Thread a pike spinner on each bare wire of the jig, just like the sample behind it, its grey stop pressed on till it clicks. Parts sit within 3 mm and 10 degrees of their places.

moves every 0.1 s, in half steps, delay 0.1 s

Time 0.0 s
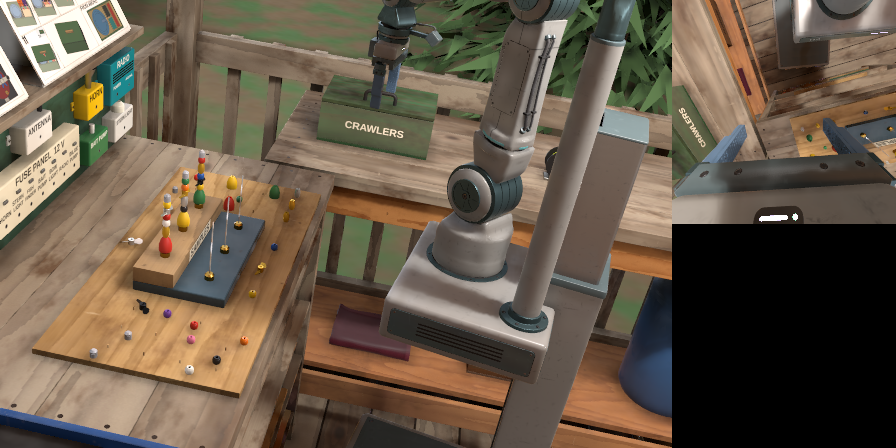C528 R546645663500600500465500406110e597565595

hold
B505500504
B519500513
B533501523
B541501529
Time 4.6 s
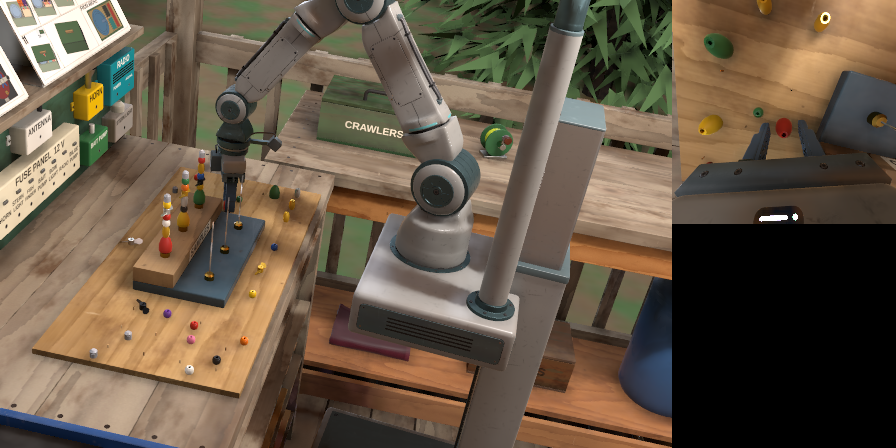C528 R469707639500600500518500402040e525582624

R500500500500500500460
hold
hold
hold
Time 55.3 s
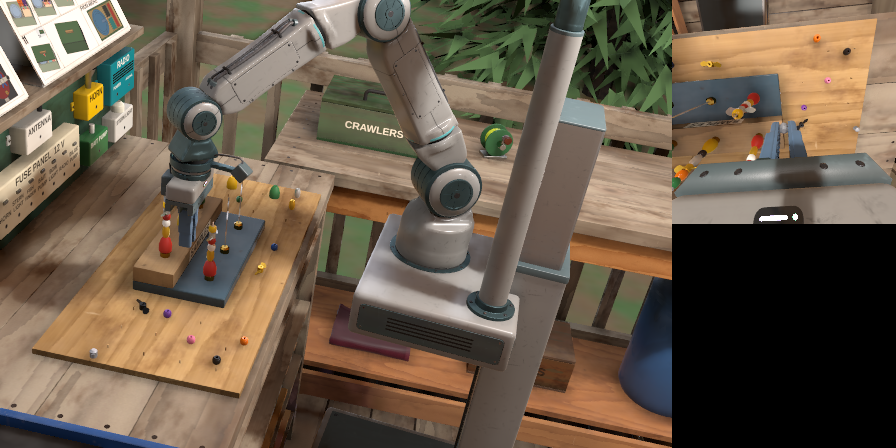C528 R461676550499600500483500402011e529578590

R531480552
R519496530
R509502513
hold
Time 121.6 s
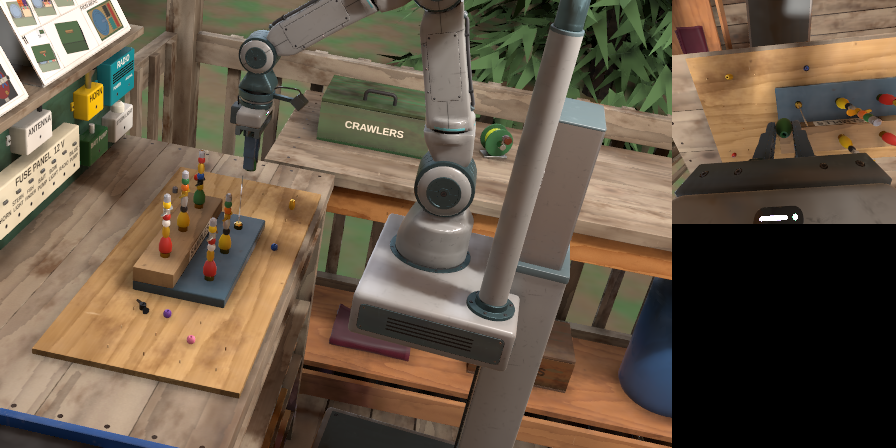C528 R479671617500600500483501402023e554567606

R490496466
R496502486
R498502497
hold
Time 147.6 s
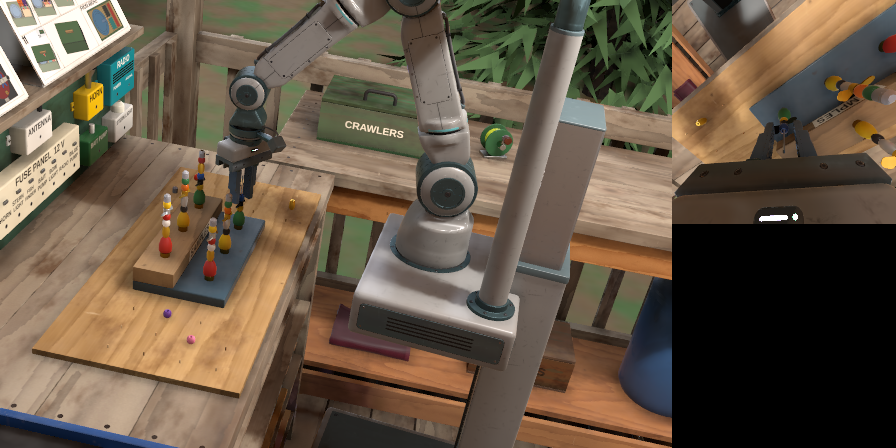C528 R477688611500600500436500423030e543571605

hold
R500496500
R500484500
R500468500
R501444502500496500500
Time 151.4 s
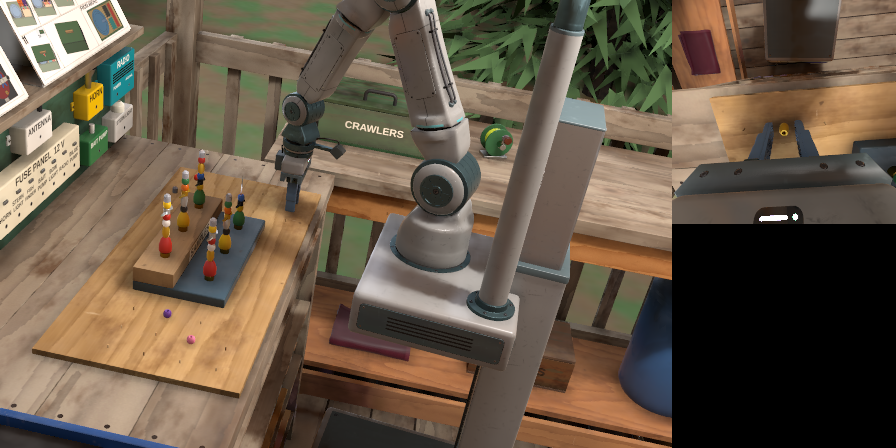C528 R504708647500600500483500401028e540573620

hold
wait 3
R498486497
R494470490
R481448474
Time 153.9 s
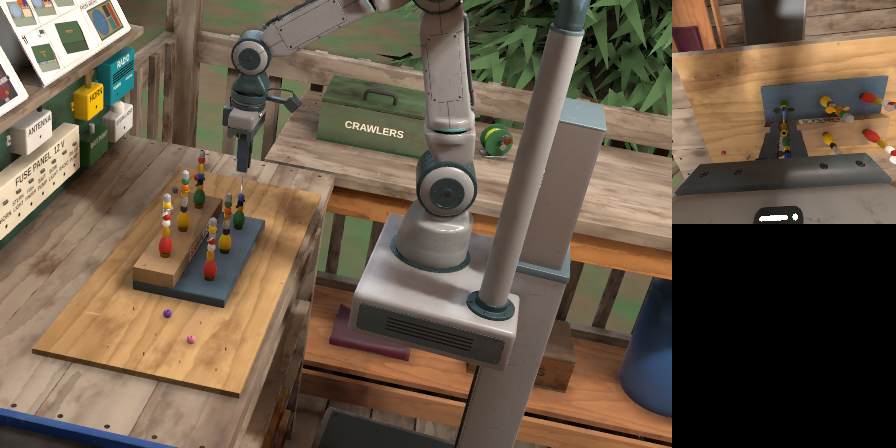C528 R477671611500600500483500401012e553568604

R498512501
R498512501
R500512500
R503516501
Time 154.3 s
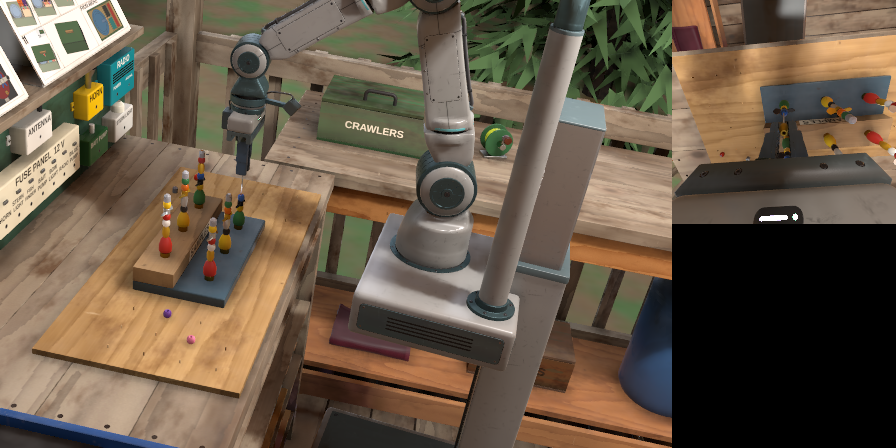C528 R477672611500600500483500401012e551568604

R500522500
R500534500
R500542500
R500534500
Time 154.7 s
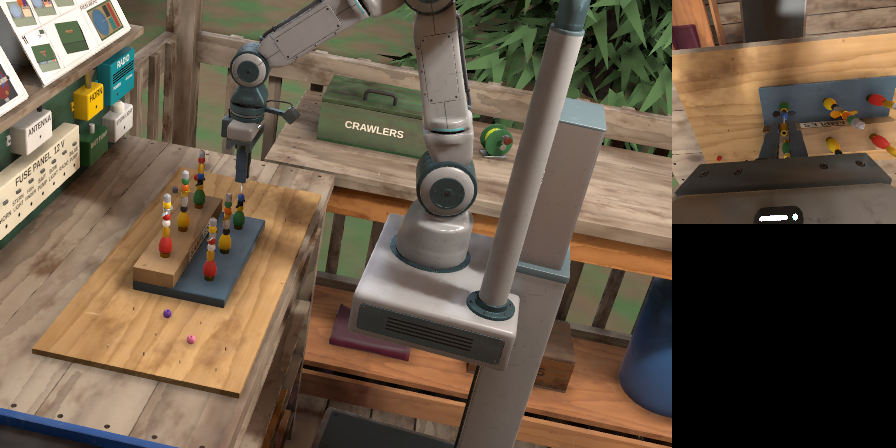C528 R477678611500600500483500401012e548569605

R500524500
hold
R500502500
hold
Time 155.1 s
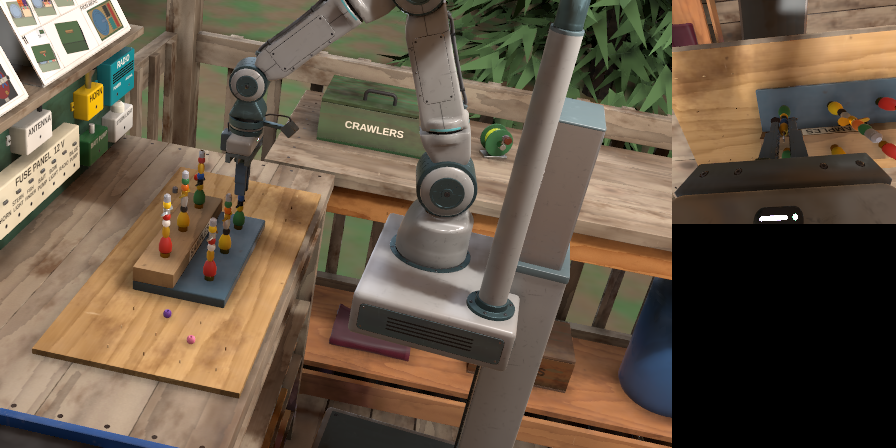C528 R477683611500600500483500401012e545570605

hold
R500500500500500500518
hold
hold
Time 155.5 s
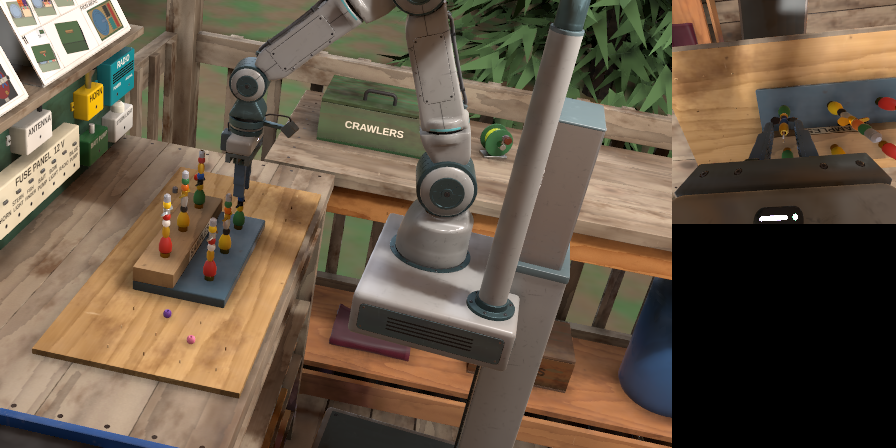C528 R477683611500600500483500401030e545570605

hold
R500498500
R500486500
R500468500
R499442503
R495424508500498500500
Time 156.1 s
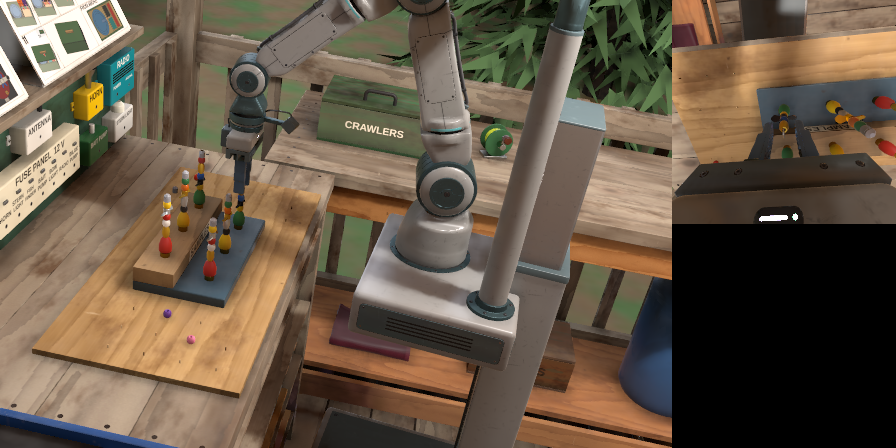C528 R477680611500600500483500401030e547569605

R485438531500496500500
R472468556500494500500
R464506573500492500500
R461534580500492500500
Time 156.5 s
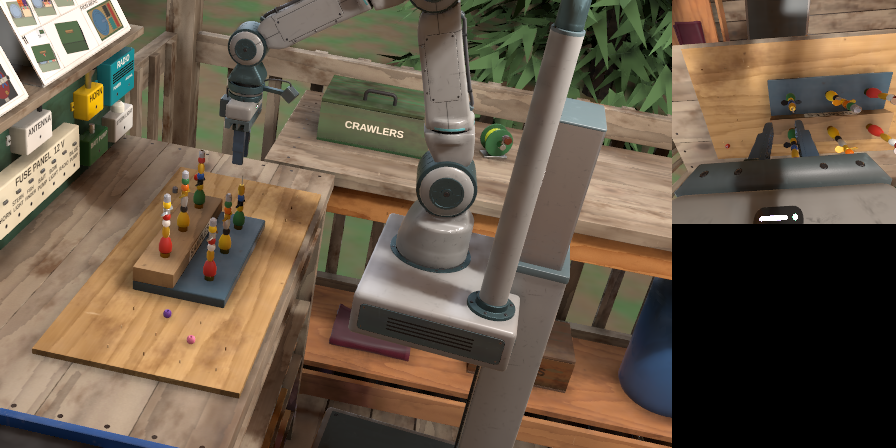C528 R474668617500600500486500401030e551568606

R460548578500494500500
R460550578500494500500
R462550577500492500500
R462552577500492500500
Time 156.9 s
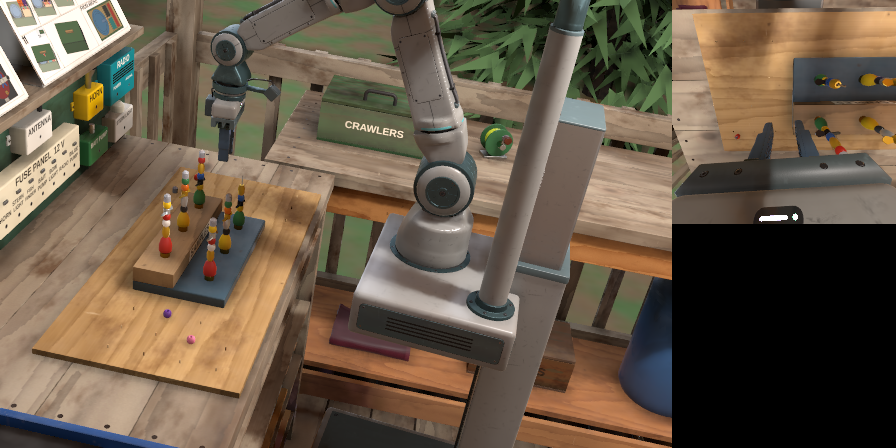C528 R465676634500600500491500400030e537573612

R462552577501494502500
R462552577501494502500
R463552576501494502500
R462554574501494502500
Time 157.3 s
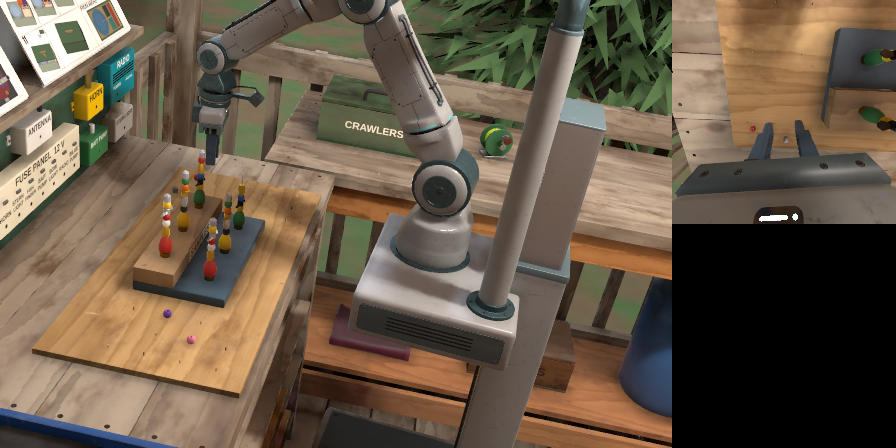C528 R457688651500600500497500400030e524582622

R465552568
R471546559500498500500
R482536538
R492528517
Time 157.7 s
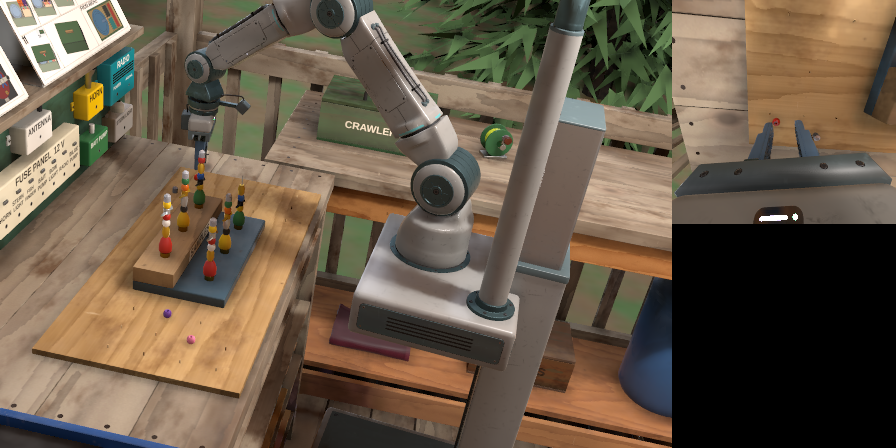C528 R449699666501600500500500400030e514593631

R498514504
hold
hold
hold
R500512500
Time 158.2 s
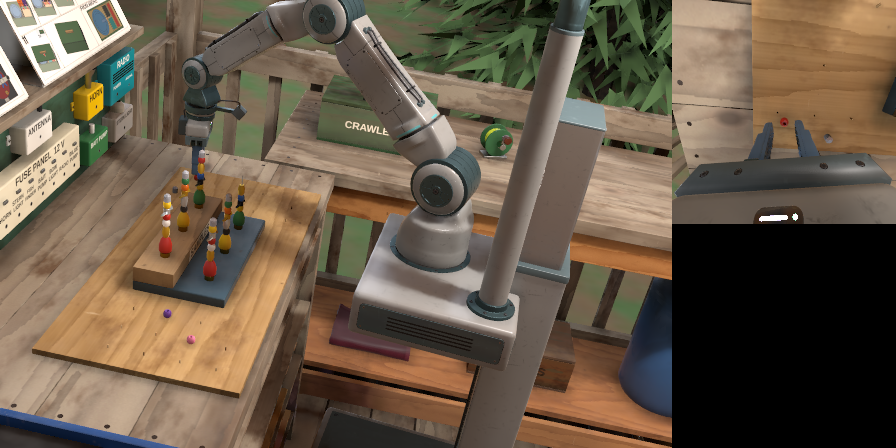C528 R448703669500600500500500400030e512596633

R500524500
R500524500
R500518500
R500510500
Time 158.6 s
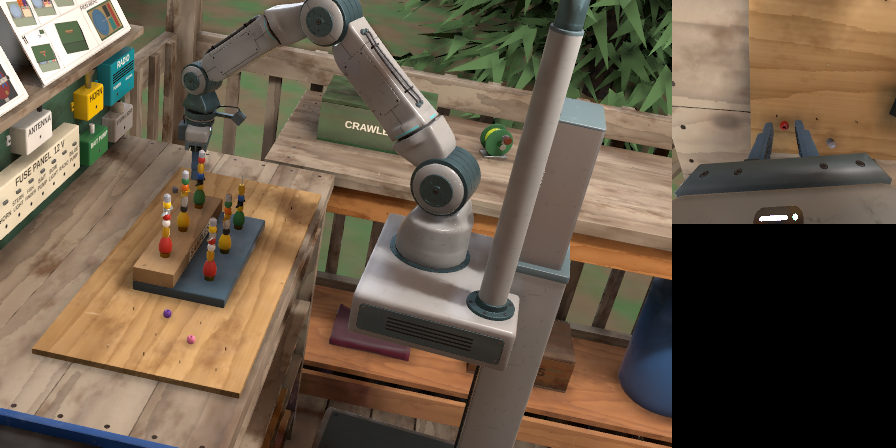C528 R448707669500600500500500400030e511597634

R500506500
hold
R502500499500500500470
hold
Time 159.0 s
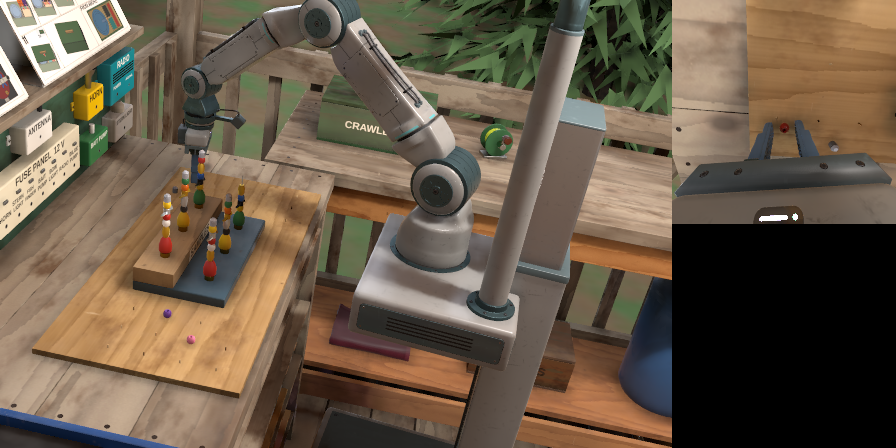C528 R448708669500600500500500400030e510598634

R500500500
hold
hold
hold
R503486493
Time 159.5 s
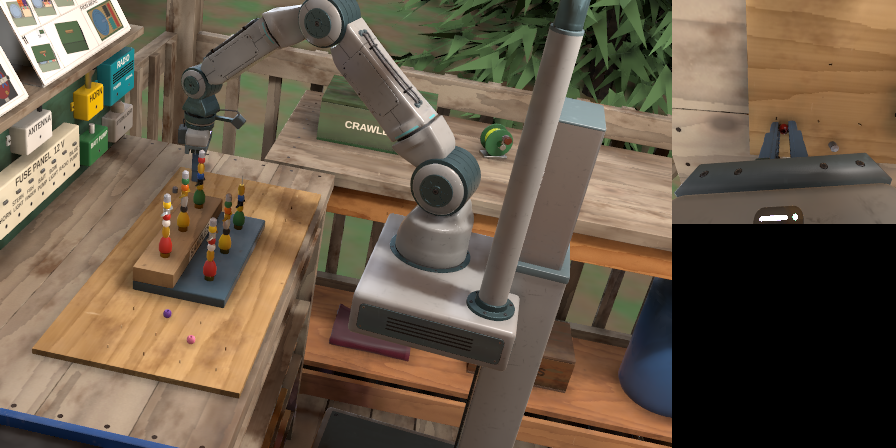C528 R448708669500600500500500400012e510598634

R507470486
R519450464
R530438443500504500500
R536434427500508500500
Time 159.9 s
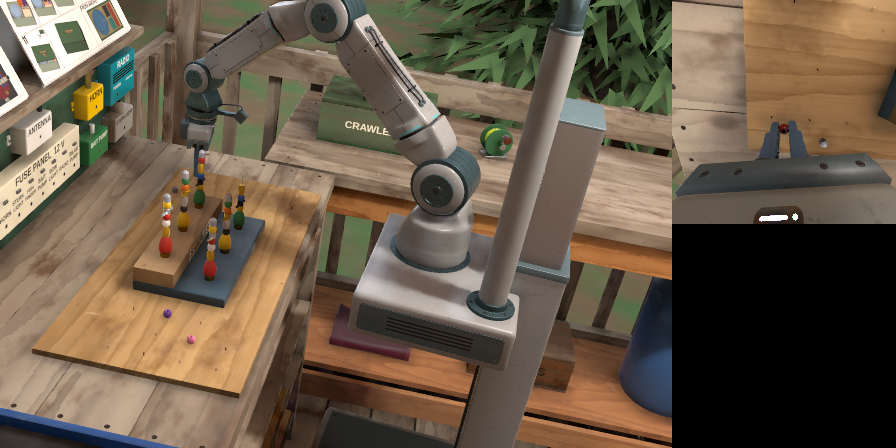C528 R450702665500600500500500400012e514593631

R541438419500508500500
R541442416499508498500
R543444415499510498500
R545446414499510498500
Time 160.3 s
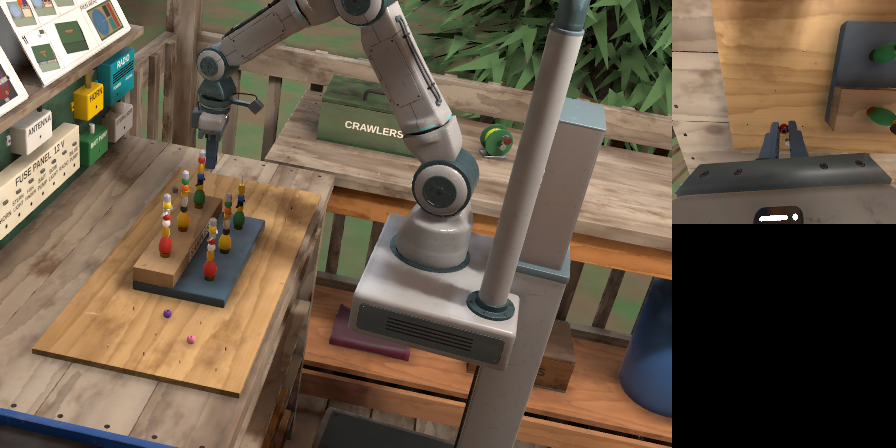C528 R459688648500600500494500400012e526580620

R545450411499508498500
R545452411499508498500
R544456412500508500500
R541462416500506500500
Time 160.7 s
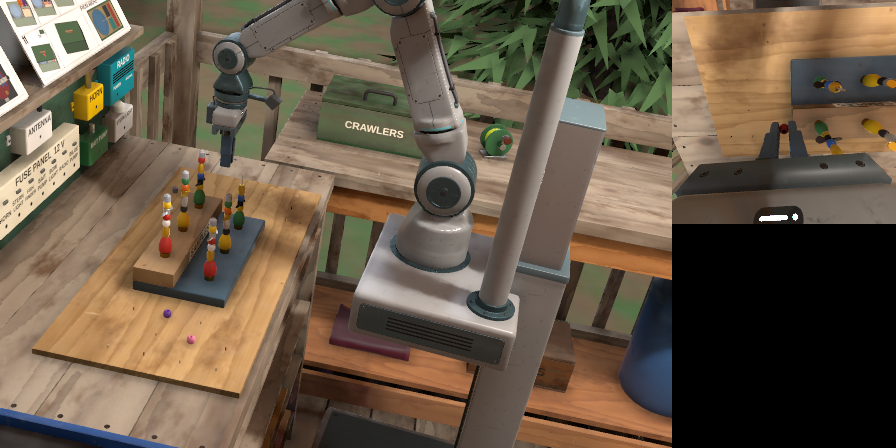C528 R468677628500600500487500401012e540572610

R539472425499506498500
R527488447
R515500469
R506502487
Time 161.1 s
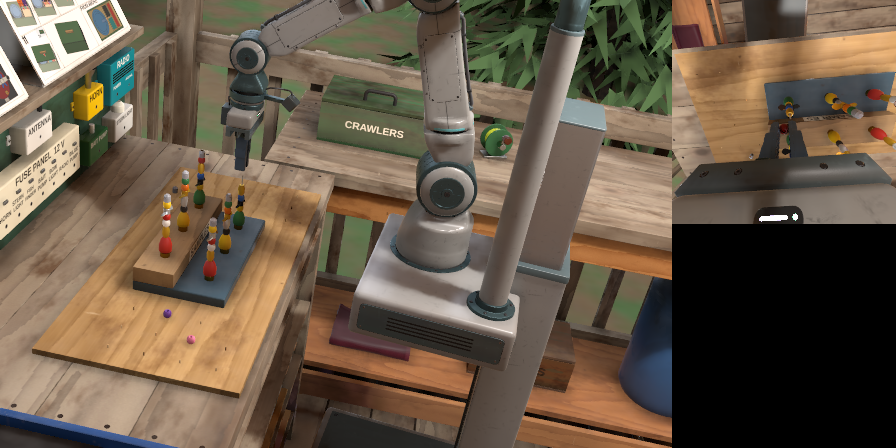C528 R476671613500600500482500402012e551568605

R501500494
hold
hold
R500506500
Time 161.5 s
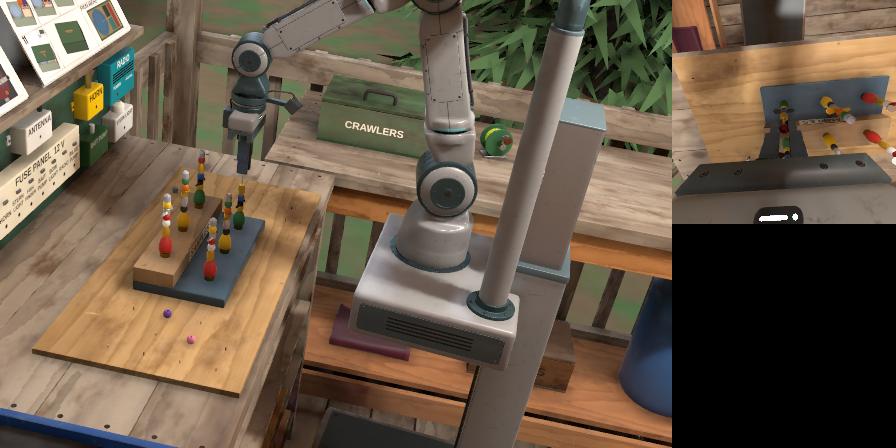C528 R477672611500600500482500402012e552568604

R500510500
R498512501
R498512501
R501516502
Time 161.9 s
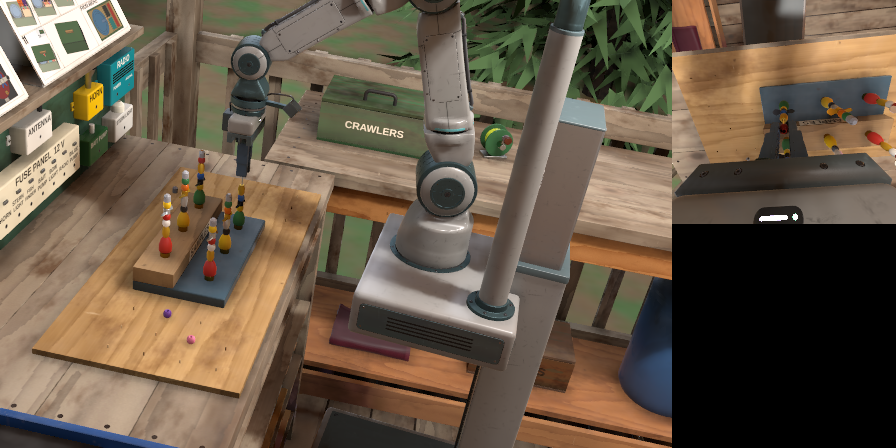C528 R477673611500600500483500402012e551568604

R501520502
R500522500
R500518500
R500510500
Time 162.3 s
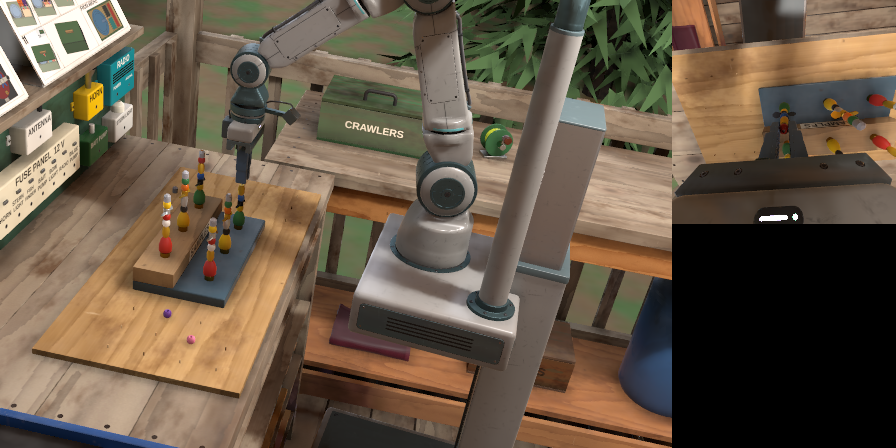C528 R477678611500600500482500402012e549569605

hold
hold
R500500500500500500518
hold
